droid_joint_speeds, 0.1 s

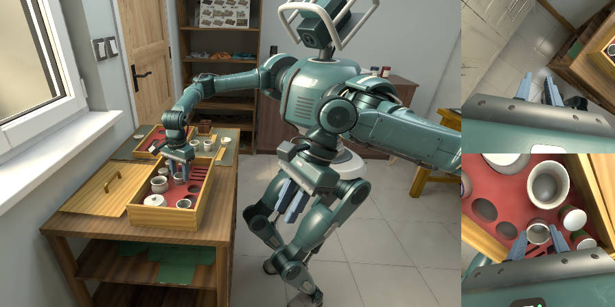R joints 83 19 -93 77 -95 84 21, 519 -66 71, 0 0 -100, 60 -80 0, 44. L joints 112 89 -96 126 -92 87 -144, 387 378 232, 34 0 -94, -1 -100 -1, 26. Torso joints 333. Base. Camera 638 694 578, -33 -81 -49, -93 37 1

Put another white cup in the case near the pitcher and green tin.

[0.00, 0.00, 0.00, 0.00, 0.00, 0.00, 0.00, 0.46, 0.00, 0.00, 0.00, 0.00, 0.00, 0.00, 0.00, 0.76, 0.000, 0.000, 0.000, 0.00]
